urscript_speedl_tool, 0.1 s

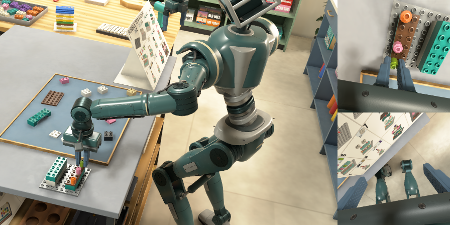R 119 730 1771, 0 100 0, 67 0 74, 110. L -165 925 1006, 0 100 0, -98 0 19, 14. Base. Camera 979, 7 57 82, 99 -13 0

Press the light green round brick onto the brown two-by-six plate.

speedl(in_tool([0.000, 0.000, 0.000, 0.00, 0.00, 0.00]), a=5) # right
rq_move(0) # right
speedl(in_tool([0.005, -0.002, 0.021, 0.00, 0.00, 0.00]), a=5) # left
rq_move(241) # left
set_base([0.000, 0.000, 0.00])
